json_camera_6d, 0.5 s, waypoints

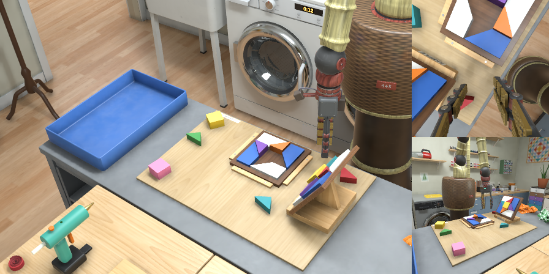R 348 24 1637, 6 83 55, 15 -56 82, 55. Camera 1194, -10 -76 -64
{"arm": {"position": [0.348, 0.024, 1.637], "rotation": [-0.986, -0.033, 0.163, 0.154, -0.556, 0.817], "gripper": 0.055}}

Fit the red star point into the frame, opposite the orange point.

{"arm": {"position": [0.404, 0.064, 1.608], "rotation": [-0.956, -0.100, 0.274, 0.287, -0.489, 0.824], "gripper": 0.055}}
